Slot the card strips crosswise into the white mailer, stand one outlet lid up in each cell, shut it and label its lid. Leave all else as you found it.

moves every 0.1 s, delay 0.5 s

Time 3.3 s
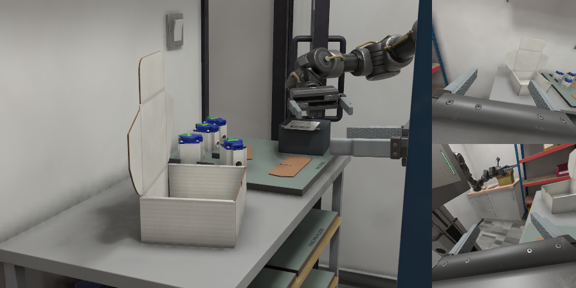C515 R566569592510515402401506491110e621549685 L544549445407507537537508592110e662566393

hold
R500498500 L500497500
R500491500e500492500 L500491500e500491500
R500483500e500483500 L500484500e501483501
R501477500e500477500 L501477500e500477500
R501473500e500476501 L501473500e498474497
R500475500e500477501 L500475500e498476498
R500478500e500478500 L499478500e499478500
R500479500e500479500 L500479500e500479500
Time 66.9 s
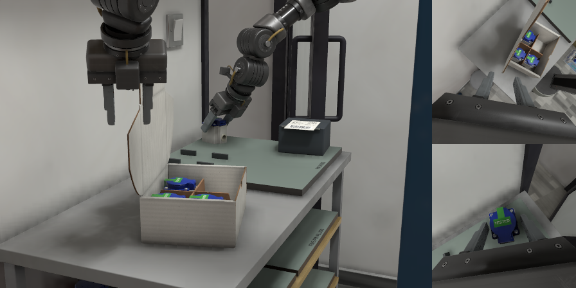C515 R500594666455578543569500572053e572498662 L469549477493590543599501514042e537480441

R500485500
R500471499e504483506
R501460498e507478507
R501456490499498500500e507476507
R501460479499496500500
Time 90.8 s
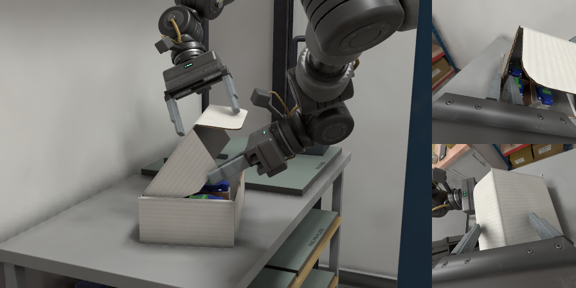C515 R499560523526575439409541512103e536484599 L502578494416553510511498599014e544510423

R503502500 L496500495496513497500e505481487
L496502500495516496500e508492482
L496502502495517496500e510497482
L496501503495517496500e510499481
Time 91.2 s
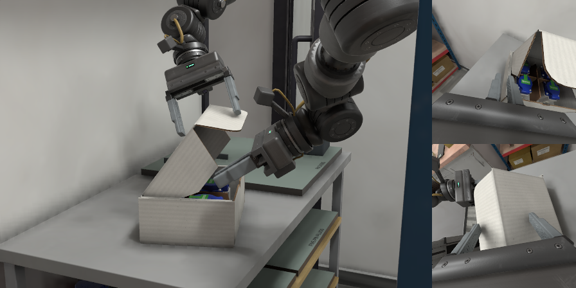C515 R500561523521577440407535512104e536483601 L502576484418556513516500599014e544497418

L497502503495518496500e510499482
L497502502494518496500e509500486
L497501502494517496500e507500488
L497503501495517496500e506500490
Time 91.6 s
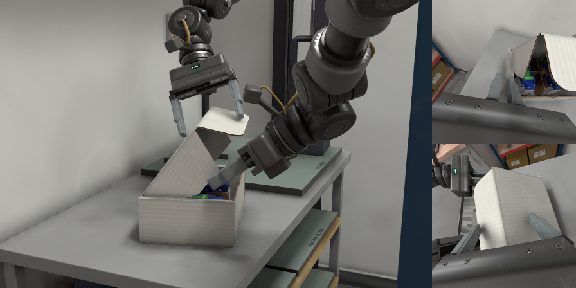C515 R500562523520578440407533512103e536483602 L500577484426562527538506592014e547492411

L497502501495517496500e505500492
L497502502495518496500e503501496
L498503502494517495500
L498502501494517496500
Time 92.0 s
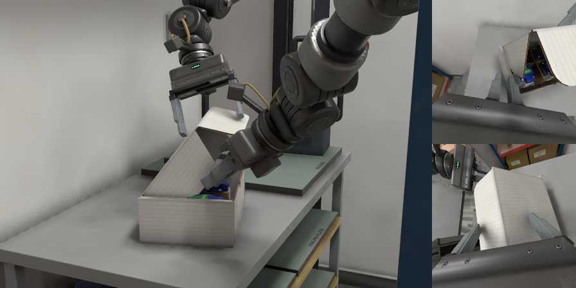C515 R500562523520577440407533512103e536483602 L499578485438569539561510579014e550492405

L497501502494517496540
L498502503494517496540
L498502504495517496540e492496513
L498502505495518496540e492499513
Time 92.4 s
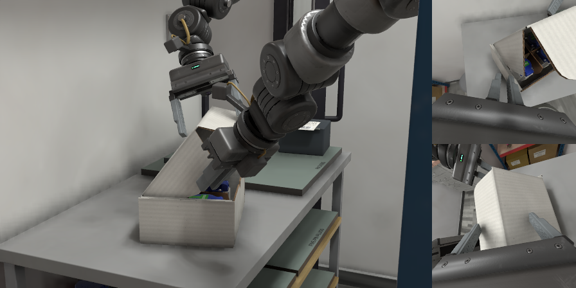C515 R500562523520577440407533512103e536483602 L498579485454575547579511560014e551492404

L499502505494517495530e490497516
L499502506494517496500
L498501506494517496500
L498502505494517496500
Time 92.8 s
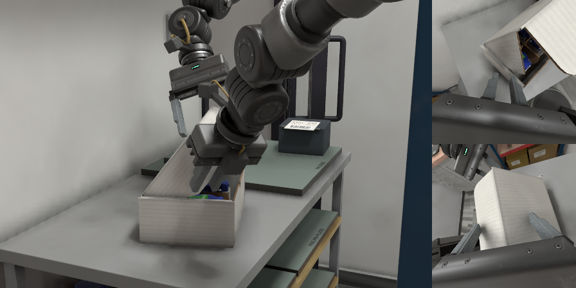C515 R500562523520577440407533512103e536483602 L496579487471581550592510537047e548488409

L498501505494517496500
L499501504495515496500
R500501500500500501491 L499502504496513497500e492503521
R500504500501500506500 L499509502497509498500
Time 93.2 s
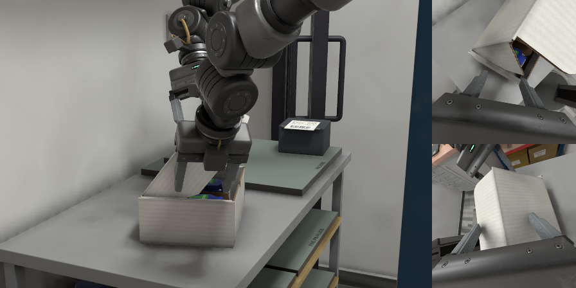C515 R500562523520577440407534512103e536483602 L496580488486586549599507515070e544486417

R499506500501500512484e502493510 L500516501498505499500
R499506500502500514500e502492510 L500517500
R498506500502500513493 L500514500
R498506500502500513500 L500508500
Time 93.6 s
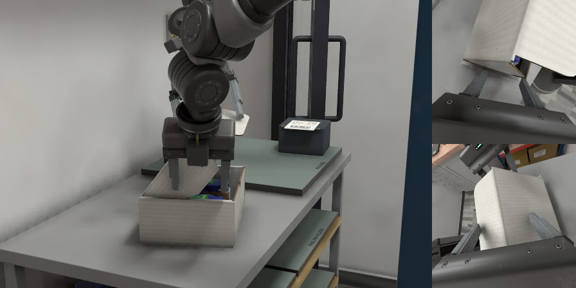C515 R500562523520578440406533512103e536483602 L495581490502590544600502492070e540485428

R498507500501500513491
R498508501501500513493
R499509500502500514494
R500511500503500516496
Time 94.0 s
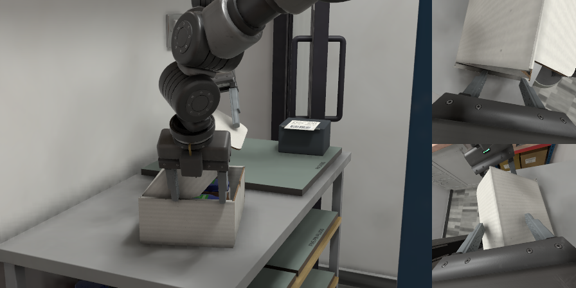C515 R500564523505581442402515513081e537481606 L495587491505591542599501487070e538489432

R501512500503500517490
R502513500502500517500
R502512500502500516500
R501508500501500510500
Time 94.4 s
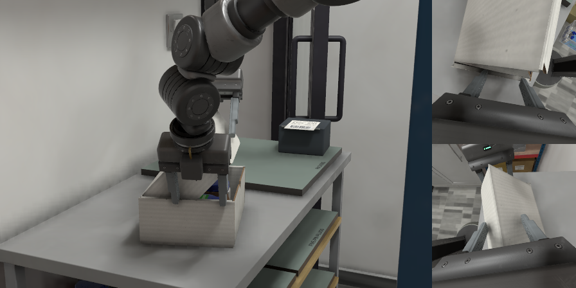C515 R499567523487582444401493513073e538481609 L495587491505591542599500487070e538490432

hold
hold
hold
hold
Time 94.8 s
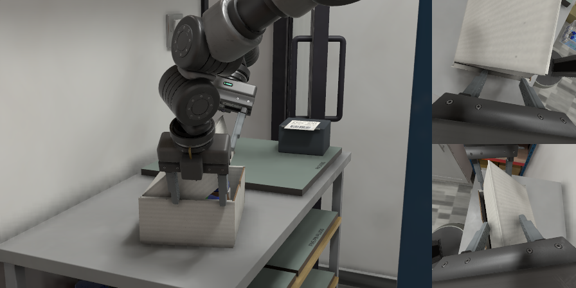C515 R501571523469578446405471512064e538484611 L495587491505591542599500487070e538490432

hold
R502506500501500503497
R505511499501500507509
R505512499501500507500
R504509499501500504500
R503508499
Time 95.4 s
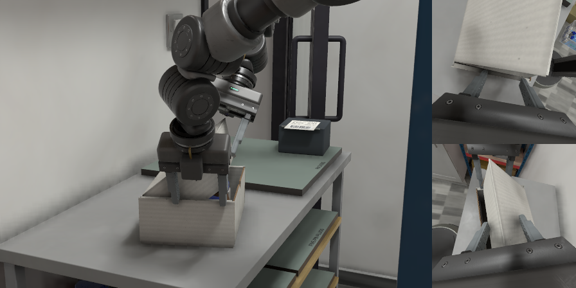C515 R501572523467577446406468512064e538484611 L495587491505591542599500487070e538490432

R504508499500500498500
R503507499499500494500e499500497
R503505500499500492504
R503505500499500492500
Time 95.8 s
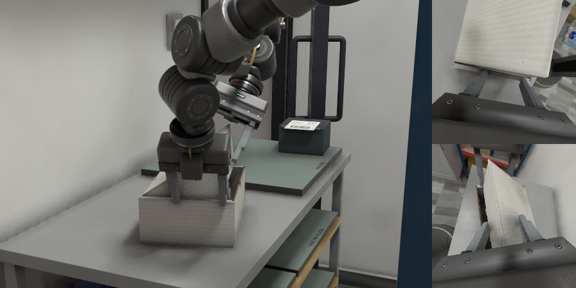C515 R502575522460575447409460512064e538488611 L495587491505591542599500487070e538490432

R502505500500500493500
R502505500499499492500
R501503499499500490500
R501502499499500489500
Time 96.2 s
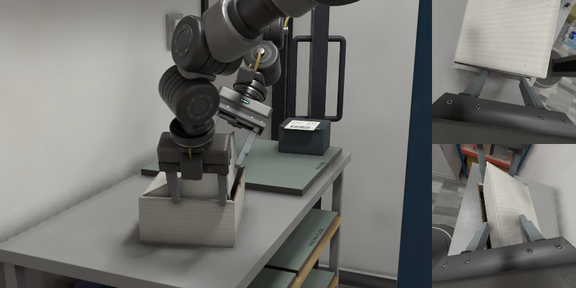C515 R504577522463576447407464512070e538488611 L495587491505591542599500487070e538490432

R502502499499500489508
R504504499499500488500
R506507499499500487511
R506508499499500488500
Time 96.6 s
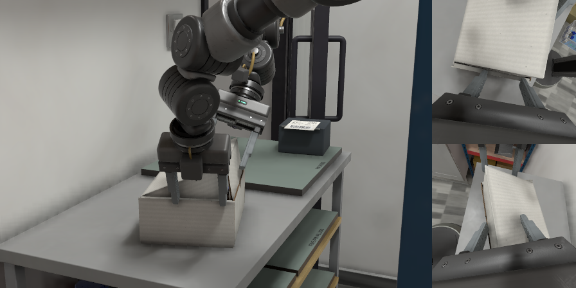C515 R505579522472579445404474513069e538488610 L495587491505591542599500487070e538490432

R504508499498500489500
R502508500498500488500
R500507500499500488465
R492506501500500492500
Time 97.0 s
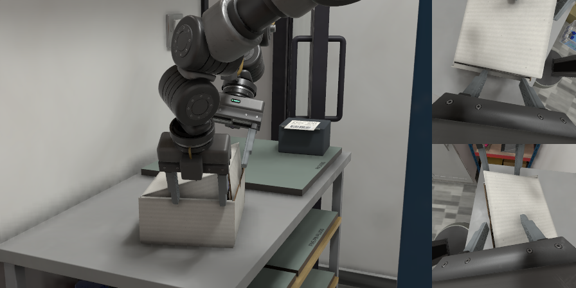C515 R506579522483581444402488513078e538489609 L495587491505591542599500487070e538490432

R486506502500500496500
R488504501
hold
R500502500
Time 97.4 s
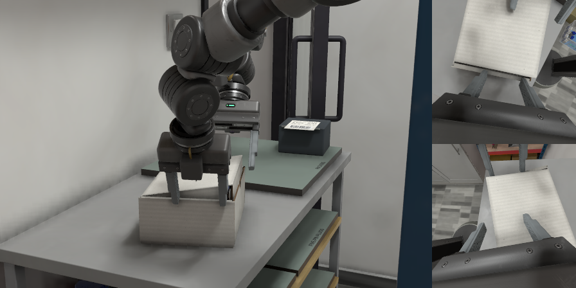C515 R508582522495582442401504513080e537492608 L495587491505591542599500487070e538490432

hold
hold
hold
R501502500500500500500 L499498497
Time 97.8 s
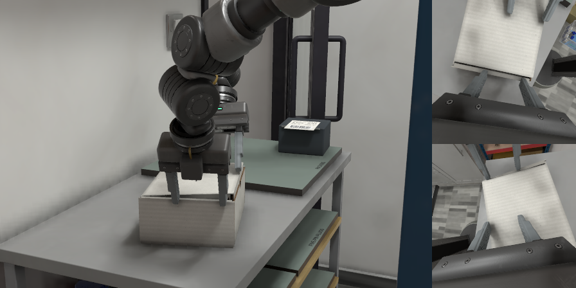C515 R503583522499582442401508513046e537493606 L495587491505590542599500487070e538490432

R501503500500500502500 L499493494
R501504500501500503500 L499485491501498500500
R501504500501500503500 L500480489503496500460
R501504500501500504500 L502482488505493501460
R501504500501500504500 L503487489507490501460
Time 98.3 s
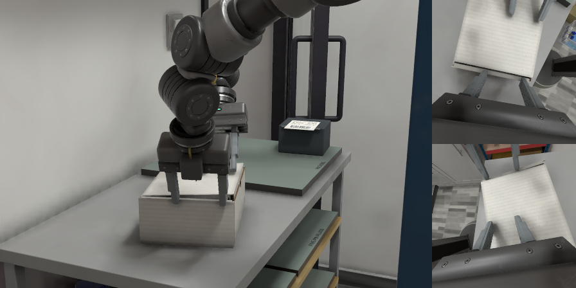C515 R503584522498582442401507513046e537493606 L495587490505591542599500488070e538489432

R501504500501500504500 L503488489509487501460
R500504500500500504500 L503487489509486501500
R500504500500500504500 L504486489510486502500
L504486489510486502500
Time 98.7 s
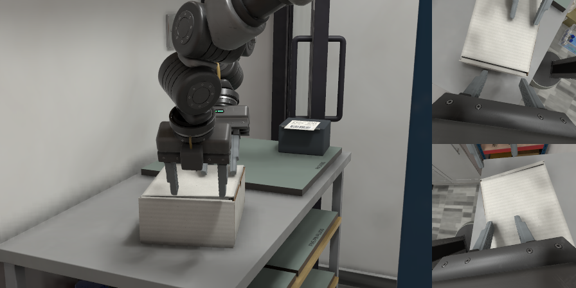C515 R504585522494582443401502513045e537494607 L495580486502589546600501493054e541486424

L504487488510486501500
R500501500501499501500 L503487488509486501500
R500495500 L502488489509487501500
R500489500500500500500 L502489490508489501500
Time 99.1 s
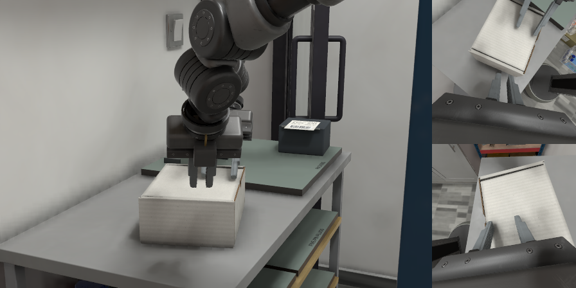C515 R504586522489582443401496513046e537495608 L497575481490582556599503513014e549487408

R500485499 L502492493506492501500
R501485499 L502494496504495501500
R501490500
L500500500500499500500
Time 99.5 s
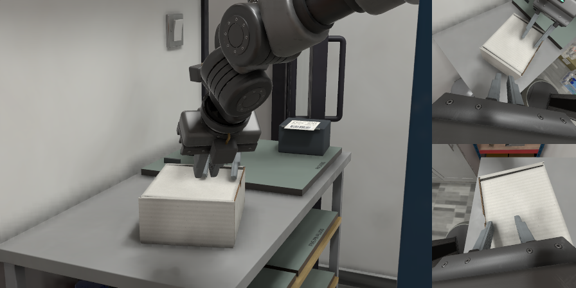C515 R504585522489582444401495512045e537494608 L498569476475573564594501535014e558490395

hold
hold
hold
R500500500
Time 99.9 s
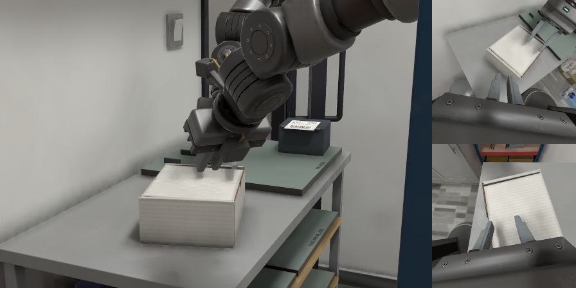C515 R504580522488582443401495513045e537490609 L499566474470569566591500541014e563492390

hold
hold
R500494500
R501487500
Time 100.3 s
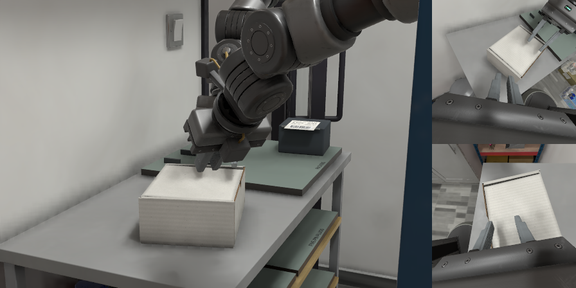C515 R504580522489582443401495513045e537490609 L498567474470570565591500542014e563492391

R503481501497502500500e502487510
R506480502494504500481
R509488505490506500500
R512497506487508500500
R513501507485510499500
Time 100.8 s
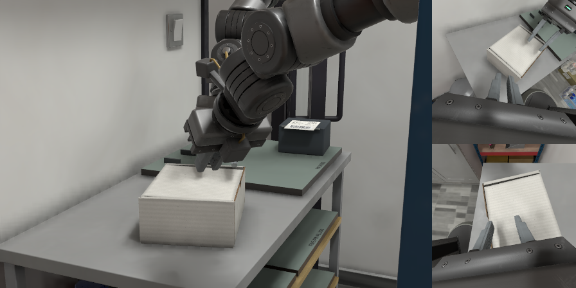C515 R504578522489582444401495513045e538488609 L498567474470570565591500542014e563492391

R514502507485511499500
R515501507484510499500
R515500507484510500500
R515501508484510500500
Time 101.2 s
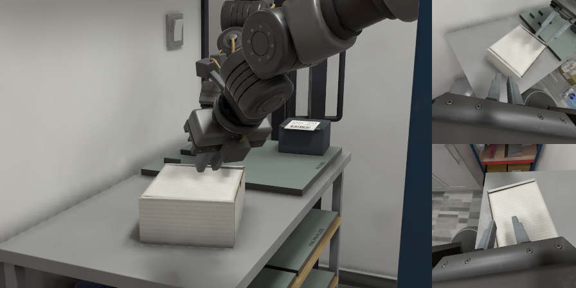C515 R507572523483574435402497521026e541490619 L499567474470570565591500542014e562491391

R514501508484510500500
R514501508484510499500
R514500508485510499500
R514501508485510500500e522532515
